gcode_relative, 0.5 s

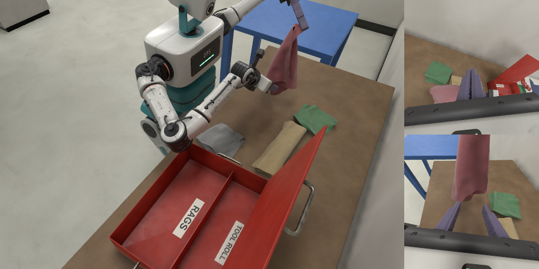R 405 75 182, 12 76 -63, 98 -20 -5, 60. L 450 179 401, 73 -41 -55, 6 -76 64, 2. Base. Camera 704 -803 904, -38 53 -76, 81 59 1

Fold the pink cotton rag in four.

T1 G91 G1 X24.6 Y1.4 Z5.8 A3.3 B-1.1 C19.3 S59.8
T2 G91 G1 X-12.5 Y-4.8 Z0.0 A0.1 B0.0 C-10.2 S2.5
